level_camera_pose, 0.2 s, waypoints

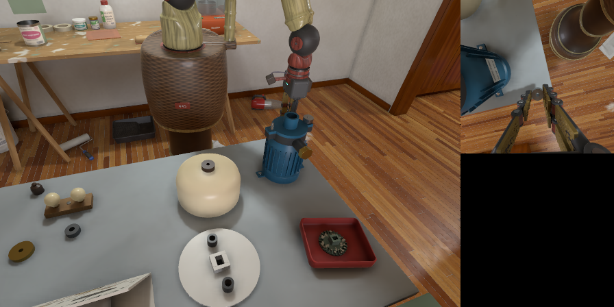R 213 502 757, 1 100 0, -12 0 99, 25. Base. Camera 583, 2 64 76, 100 -3 0
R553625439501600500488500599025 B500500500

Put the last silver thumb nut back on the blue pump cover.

R550599434500600501429500570021 B501500500
